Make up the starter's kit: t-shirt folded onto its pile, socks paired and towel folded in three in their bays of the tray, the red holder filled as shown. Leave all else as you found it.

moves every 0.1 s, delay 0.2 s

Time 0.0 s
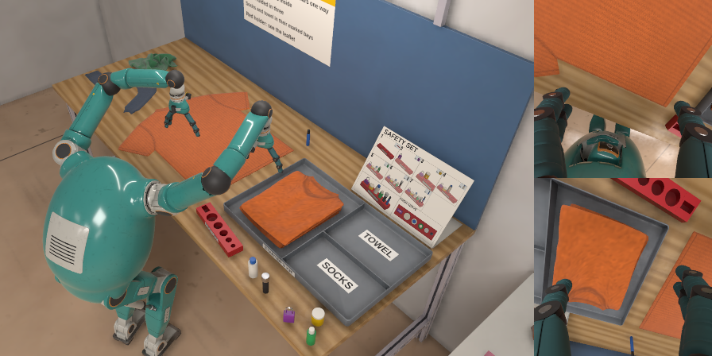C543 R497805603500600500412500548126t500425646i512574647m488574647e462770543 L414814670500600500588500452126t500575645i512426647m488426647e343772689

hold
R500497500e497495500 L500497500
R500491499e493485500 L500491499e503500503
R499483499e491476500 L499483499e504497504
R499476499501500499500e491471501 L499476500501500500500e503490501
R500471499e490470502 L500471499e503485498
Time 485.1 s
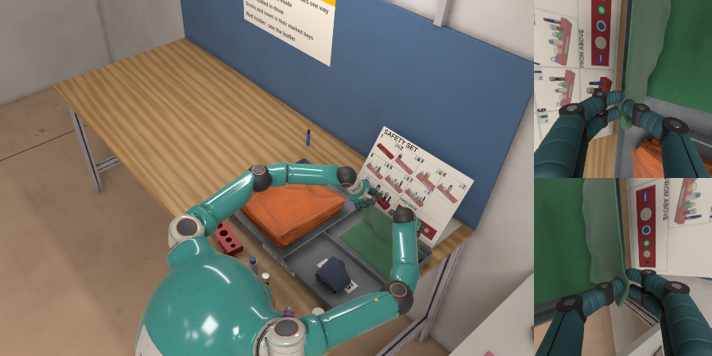C543 R629837543537583542566445550000t500494642i512511646m488511646e589791446 L598837581549583527437555445000t500507643i512492646m488492646e494788564

R492507494498500502500 L492508495499500502500
R492507493 L493508494499500502500
R492507493499500501500 L493507494499500502500
R493507494498500502500 L493507494499500502500
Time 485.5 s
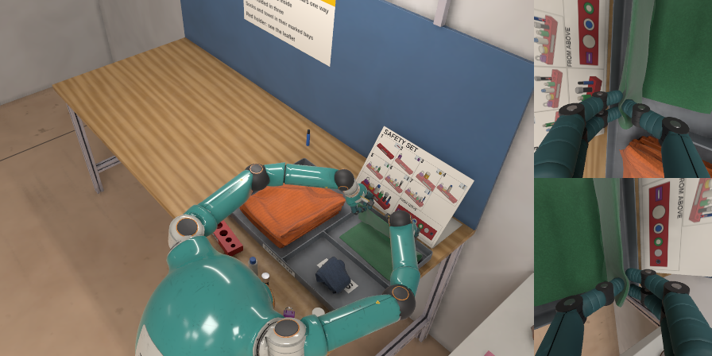C543 R625840540535585540568448552001t500493642i512511646m488511646e590792443 L595841579547585525435552444000t500507643i512492646m488492646e492788566

R493507495498500502500 L492507494499500502500
R492508495 L492508495499500502500
R492508494499500501500t500514493 L493507494499500502500
R493507493498500502500 L493507494499500502500
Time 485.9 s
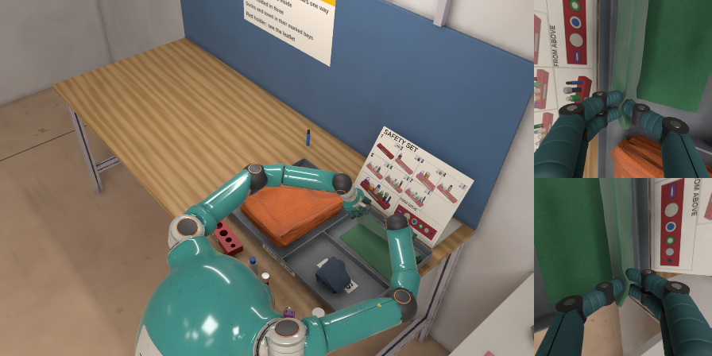C543 R622843537533587538569451553001t500493642i512511646m488511646e591793441 L591844576544586524434550444000t500507643i512492646m488492646e491789567

R493507493498500502500 L493507494499500502500
R493507494498500501500 L493508494499500502500
R493507494498500501500 L493507494498500502500
R492507494498500502500 L493507495
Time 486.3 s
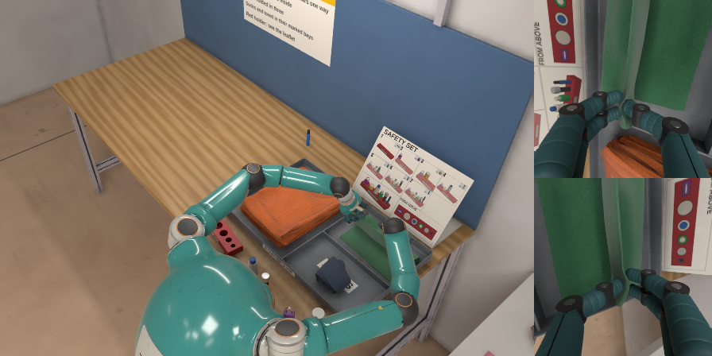C543 R619846535531588536570453554001t500493642i512511646m488511646e591794439 L588847573542588523433547443000t500507643i512492646m488492646e489790568

R492508494 L493507494499500502500
R492508494499500501500 L492507494499500502500
R493507494498500501500 L493507493499500502500
R493506494498500502500 L493507494499500502500
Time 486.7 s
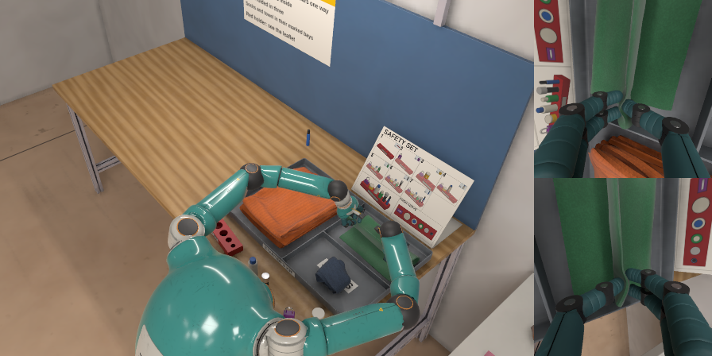C543 R615850532530589534571456555001t500493642i512511646m488511646e592795437 L585850571539589522431544442000t500507643i512492646m488492646e488791569

R493507494498500502500 L493507494499500502500
R492507494 L492508494499500502500
R492507494499500502500 L492508494499500502500
R493507494498500502500 L493507494499500502500
